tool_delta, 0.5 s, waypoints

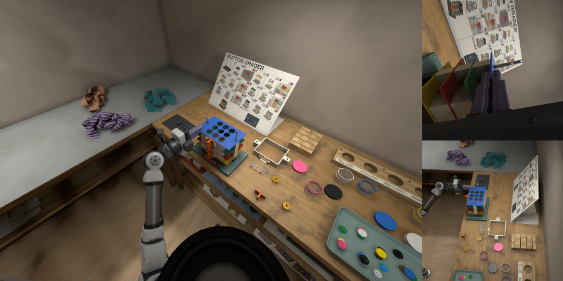R -46 455 490, 68 -1 73, -1 -100 0, 3. Base. Head 10 47. Camera 593, 0 73 68, 100 0 0

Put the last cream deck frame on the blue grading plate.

R500500497501500501512 B500500500 E501500
